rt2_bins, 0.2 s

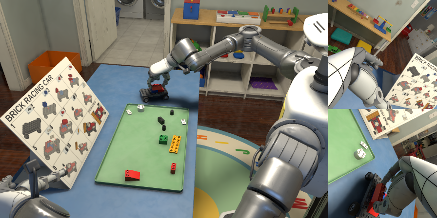R 693 -153 838, 24 -27 -93, 73 68 0, 27, tips 14 20 134, 16 79 135, 7 49 68, -11 46 60. L 537 579 995, 47 -79 -40, -77 -59 26, 104, tips 9 10 133, 25 -112 135, 6 -113 135, -11 -113 131. Camera 88 778 1459, 43 -71 -56, -85 -53 2

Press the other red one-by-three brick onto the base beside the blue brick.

0 128 128 121 126 128 128 225 127 128 128 128 128 128 128 128 128 128 128 128 128 128 128 128 128 128 0 128 128 128 128 128 128 128 128 128 128 128 128
